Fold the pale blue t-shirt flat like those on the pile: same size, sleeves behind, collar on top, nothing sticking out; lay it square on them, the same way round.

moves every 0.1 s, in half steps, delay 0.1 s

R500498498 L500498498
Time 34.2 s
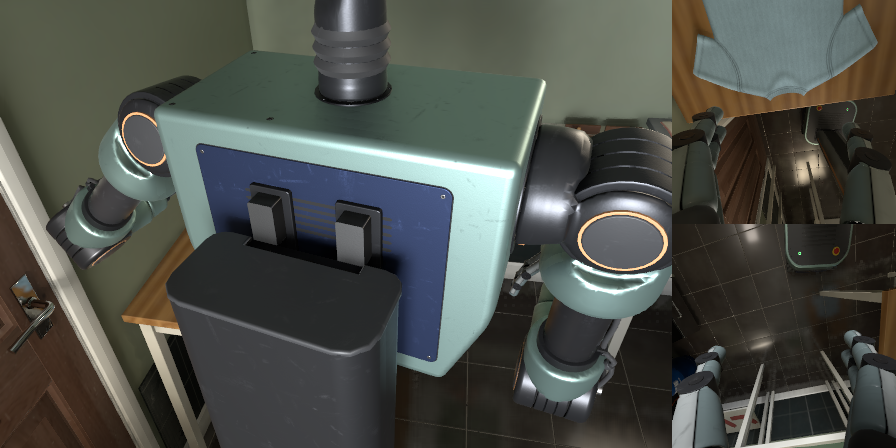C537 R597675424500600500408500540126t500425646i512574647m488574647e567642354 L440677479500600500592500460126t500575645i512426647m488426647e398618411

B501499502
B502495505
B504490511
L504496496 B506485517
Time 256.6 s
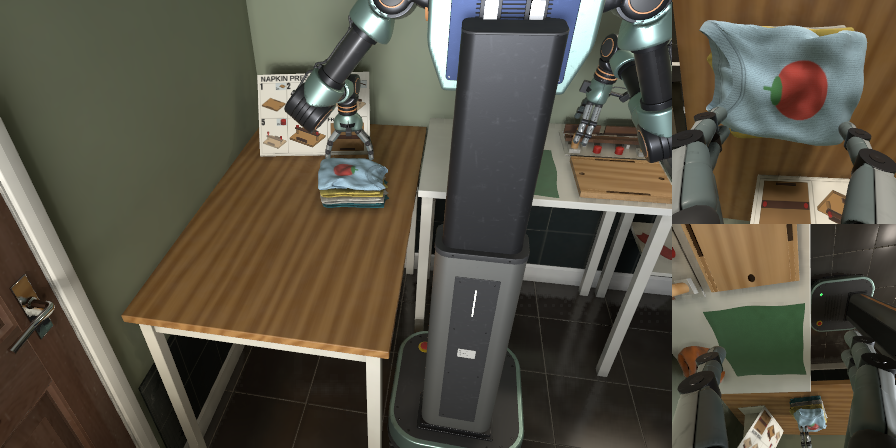C537 R669673589483598511472506404126t500425646i512574647m488574646e677639506 L502704618500600500400500505124t500571646i512430647m488430647e479628543

L505518509502504500500
L503522506
L504522504
L502520502
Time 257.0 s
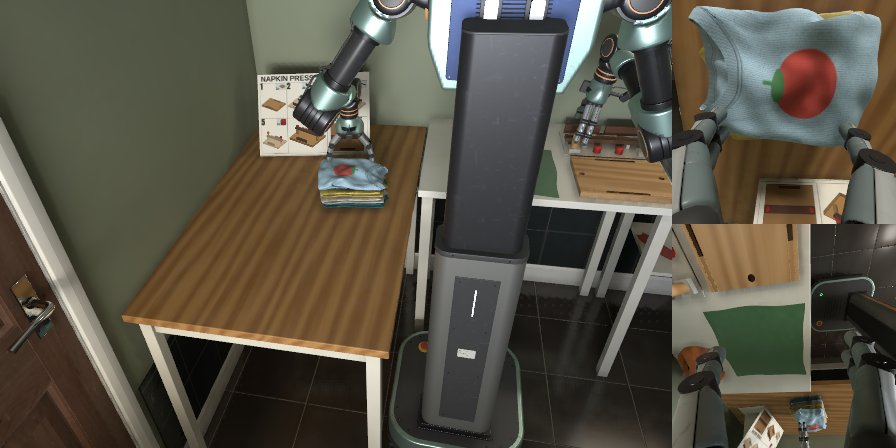C537 R669673589483598511472506404126t500425646i512574647m488574646e677639506 L503708620500600501400500506124t500571646i512430647m488430647e484632544

L502520500
L500518500
L500518498
L500514500
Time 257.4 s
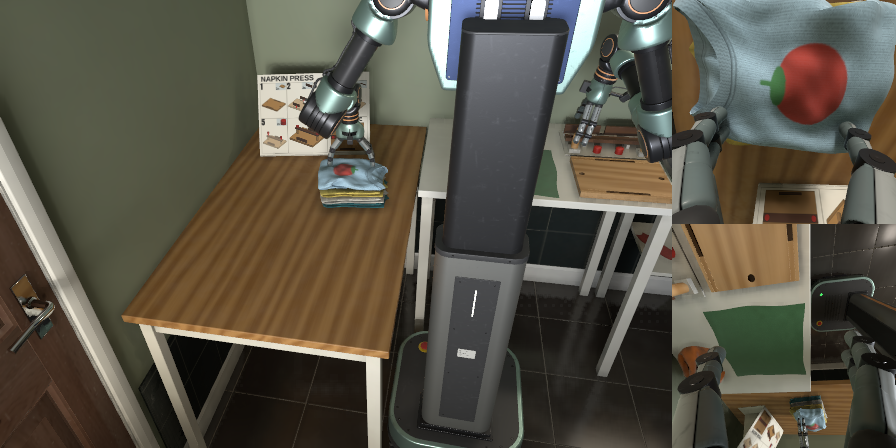C537 R669673589483598511472506404126t500425646i512574647m488574646e677639506 L503713620500600501400500506124t500571646i512430647m488430647e487634545

L500512500
hold
hold
hold
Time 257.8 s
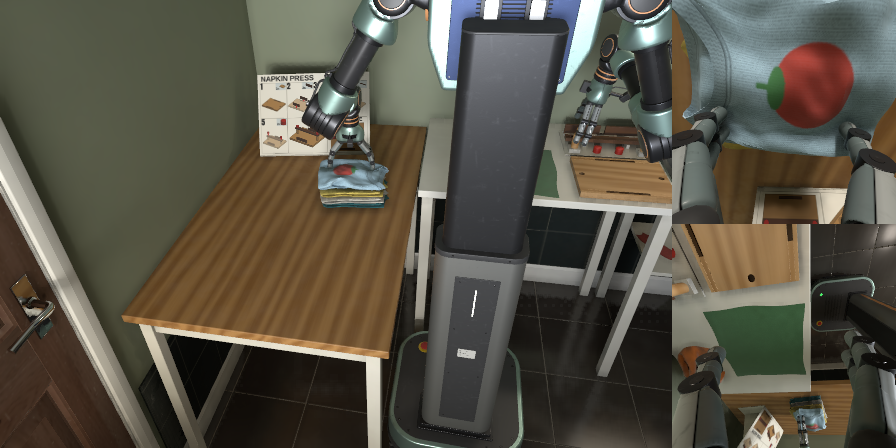C537 R669673589483598511472506404126t500425646i512574647m488574646e677639506 L503715621500600501400500506124t500571646i512430647m488430647e489635545

hold
L500500498
L500500500500498500500
L498500502500496500500
L498500502500494500500t500500499
L498500502500492500500
L500500504500492500500
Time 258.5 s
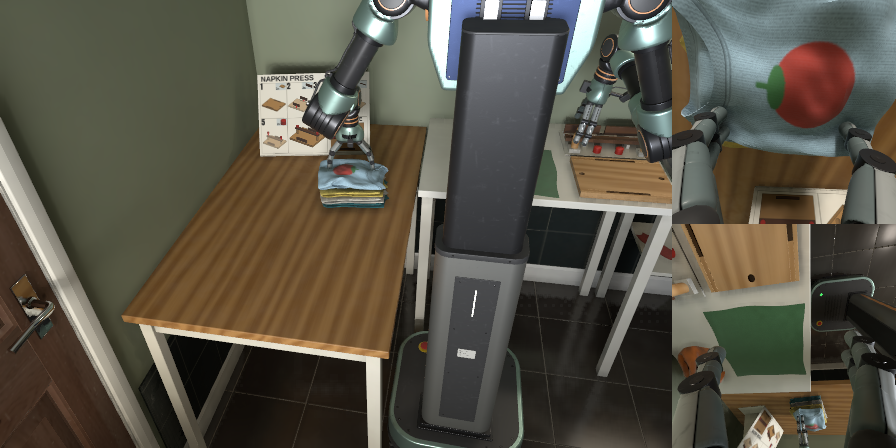C537 R669673589483598511472506404126t500425646i512574647m488574646e677639506 L503715621500600501400500503124t500571645i512430647m488430647e489635546

L498498504500494500500
L498498504500494500500
L498498504500492500500
L500500504500492500500t500500501
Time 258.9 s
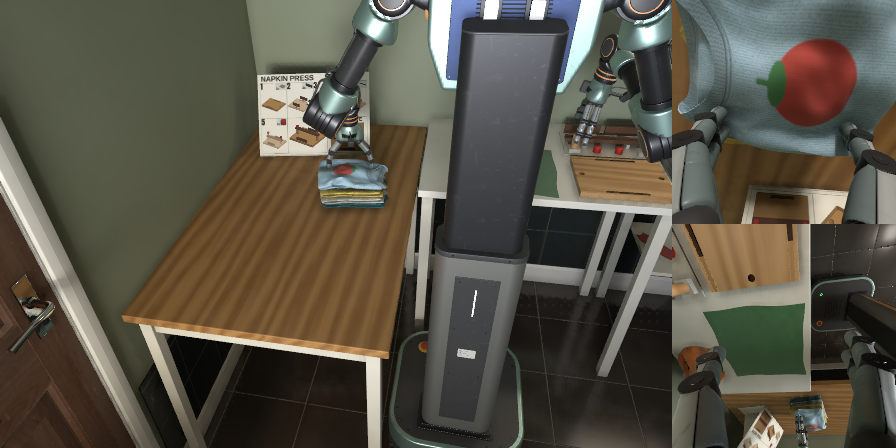C537 R669673589483598511472506404126t500425646i512574647m488574646e677639506 L502715622500600500400500498124t500571645i512430647m488430647e489635547

L498500502500492500500
L498500502500494500500
L498500502502494500500
L498500502502494500500
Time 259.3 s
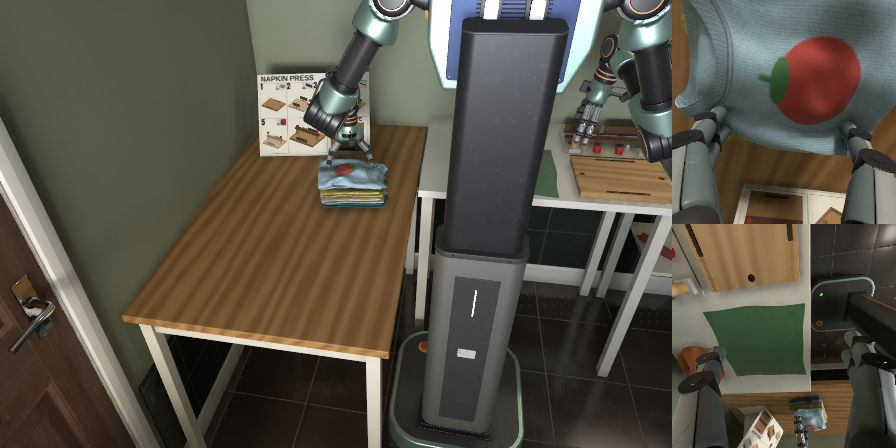C537 R669673589483598511472506404126t500425646i512574647m488574646e677639506 L502715623500600500400500493124t500571646i512430647m488430647e490635547

L498500502500494500500
L498498502i500500499
L500498502500498500500
hold
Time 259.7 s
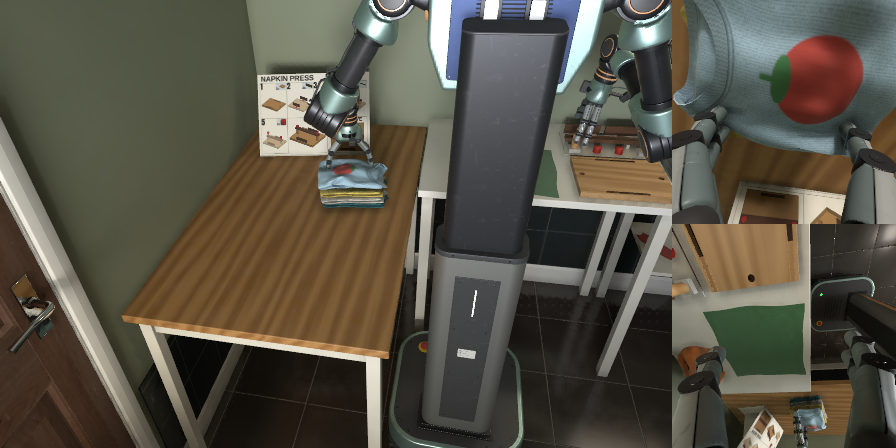C537 R669673589483598511472506404126t500425646i512574647m488574646e678639506 L502715624500600500400500490124t500571646i512430647m488430647e490635548

hold
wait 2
L500494498
L500488498i500500501
L498482496
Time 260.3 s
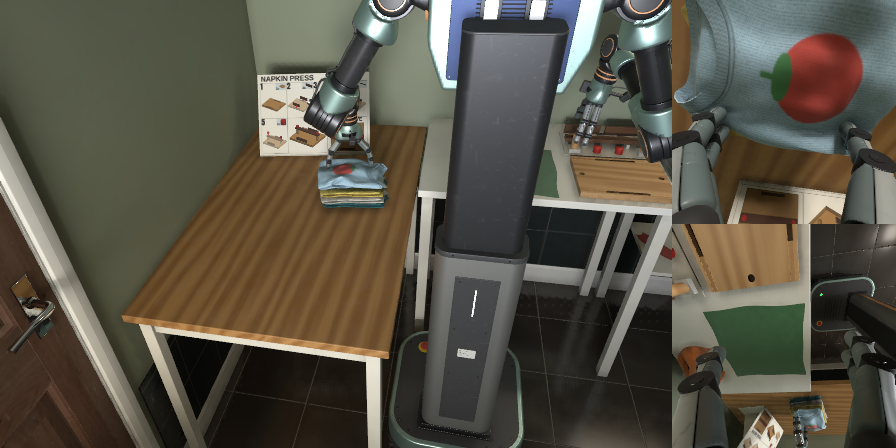C537 R669673589483598511472506404126t500425646i512574647m488574646e677639506 L502715624500600501401500490124t500571646i512430646m488430647e490635548

L498480496500502500500
L500478496
L501476494498502500500
L501474492498502500500
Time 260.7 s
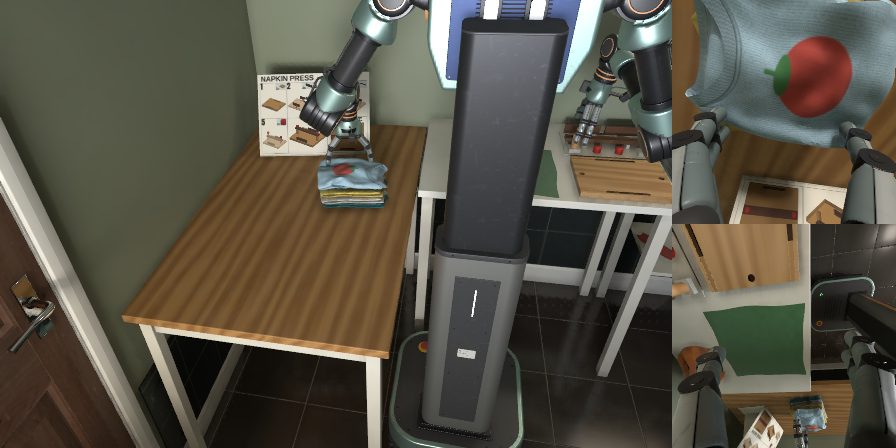C537 R669673589483598511472506404126t500425646i512574647m488574646e677639506 L502711624500600500400500491124t500571646i512430647m488430647e487634548

L501474492500504500500
L501472488500506500500
L502472484500506500500
L504474480500506500500
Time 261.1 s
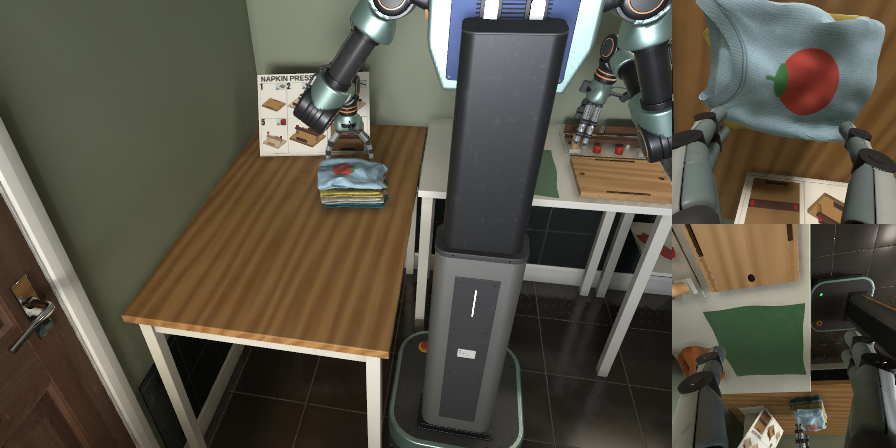C537 R669673589483598511472506404126t500425646i512574647m488574646e678639506 L502706622500600500400500494124t500571646i512430647m488430647e484632546

L504478478500506500500
L503482476500506500500
L503486476
L505490476500502498500
